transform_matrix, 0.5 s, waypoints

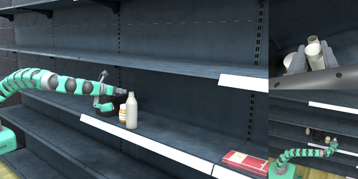R 447 -721 226, 94 -27 -21, -27 -96 2, 32. Camera -603 -1616 541, 77 60 -22, 61 -79 0
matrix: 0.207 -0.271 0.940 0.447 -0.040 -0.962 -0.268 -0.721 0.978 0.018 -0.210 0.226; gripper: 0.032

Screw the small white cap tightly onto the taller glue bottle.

matrix: 0.056 -0.269 0.962 0.484 0.001 -0.963 -0.269 -0.726 0.998 0.016 -0.054 0.225; gripper: 0.022
